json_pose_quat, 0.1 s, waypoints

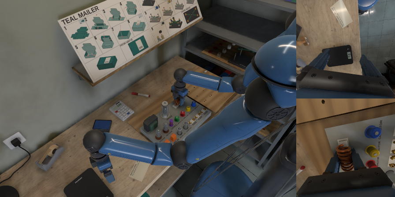R 511 -126 884, 0 0 -100, -99 17 0, 38. L 497 495 1047, 0 0 -100, -86 50 0, 94. Base. Camera 85 670 1880, 44 -52 -73, -80 -59 -7
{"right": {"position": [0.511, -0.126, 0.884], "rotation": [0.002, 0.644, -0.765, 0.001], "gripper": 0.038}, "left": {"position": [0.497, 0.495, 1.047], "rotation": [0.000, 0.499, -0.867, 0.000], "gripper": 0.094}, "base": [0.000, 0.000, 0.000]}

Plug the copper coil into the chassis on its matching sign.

{"right": {"position": [0.511, -0.126, 0.878], "rotation": [0.001, 0.644, -0.765, 0.001], "gripper": 0.048}, "left": {"position": [0.501, 0.495, 1.046], "rotation": [0.001, 0.492, -0.871, 0.000]}, "base": [0.001, 0.000, 0.001]}
